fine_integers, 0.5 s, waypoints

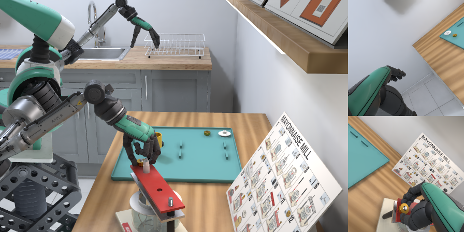R 302 -529 166, 1 0 -100, 97 -25 1, 18, tips 11 30 124, 23 63 125, 7 63 125, -9 40 63, -21 39 57. L 528 394 294, 0 1 -100, -94 34 1, 96, tips 15 12 123, 21 -106 124, 4 -106 125, -13 -107 122, -28 -104 102. Base. Camera 107 -1458 640, 28 90 -35, 96 -29 0
30237,-52937,16620,24823,19203,151,1752,1105,3035,12389,2349,6272,12485,682,6302,12527,-946,3985,6292,-2079,3917,5677,52837,39441,29373,-18021,25711,125,9600,1508,1203,12308,2107,-10567,12423,401,-10620,12530,-1251,-10690,12154,-2811,-10438,10221,0,0,0

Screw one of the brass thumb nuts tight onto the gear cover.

30340,-52887,16689,26470,16848,144,289,1915,4935,11781,2178,5395,12211,565,5185,12114,-944,4000,5903,-2077,3976,5337,52899,39498,29335,-18027,25716,119,9600,1508,1203,12308,2107,-10567,12423,401,-10620,12530,-1251,-10691,12154,-2811,-10438,10221,-9,21,1
